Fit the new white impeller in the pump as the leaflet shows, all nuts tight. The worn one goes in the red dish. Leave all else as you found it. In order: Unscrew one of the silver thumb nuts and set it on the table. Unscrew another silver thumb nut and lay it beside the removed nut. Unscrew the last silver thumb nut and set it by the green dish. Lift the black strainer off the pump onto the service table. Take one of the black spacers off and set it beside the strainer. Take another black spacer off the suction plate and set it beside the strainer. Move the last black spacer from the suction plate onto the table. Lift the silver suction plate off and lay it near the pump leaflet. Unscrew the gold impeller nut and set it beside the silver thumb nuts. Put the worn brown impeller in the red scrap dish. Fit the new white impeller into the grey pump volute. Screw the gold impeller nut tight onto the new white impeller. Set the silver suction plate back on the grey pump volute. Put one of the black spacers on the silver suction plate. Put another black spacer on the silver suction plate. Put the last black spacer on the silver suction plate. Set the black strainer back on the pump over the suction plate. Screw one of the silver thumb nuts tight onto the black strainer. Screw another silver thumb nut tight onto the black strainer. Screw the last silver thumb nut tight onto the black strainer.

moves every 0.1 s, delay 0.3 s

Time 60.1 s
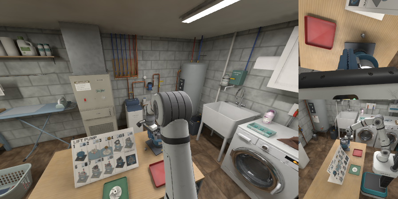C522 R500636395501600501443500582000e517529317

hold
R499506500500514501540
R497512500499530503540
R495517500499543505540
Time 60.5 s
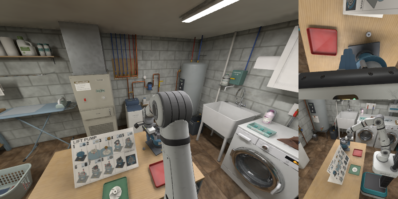C522 R499637393500600500451500587000e517529316

R495520502499550506540
R495521501500553506532
R495521502502554506500
R495521502503554505500
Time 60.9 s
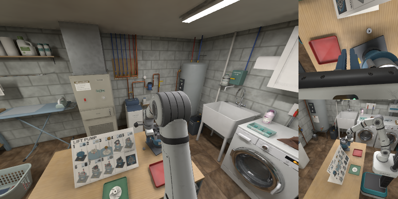C522 R497641393496600500486500599012e517530318

R496521503504554505500
R497522505505552504500
R497523506507547504500
R496525511511532505500
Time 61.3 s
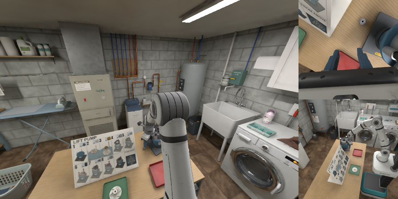C522 R495650394490599508559500581044e517531320

R495526516515515506500
R496526520517505505500
R496526521518501505500
R495526520519500505500
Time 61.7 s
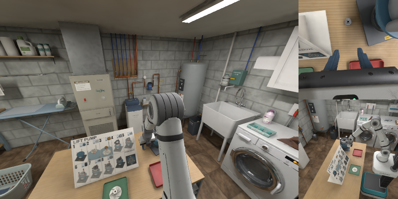C522 R494660397493597524595499530044e514533323

R496526520518500504500
R496522518516500503500
R497517514513500503500
R498509507
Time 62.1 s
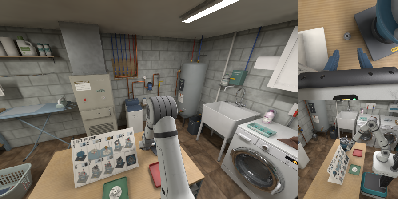C522 R492671405487587547597500525044e512539332

R500503502503500501500
hold
hold
R498507506
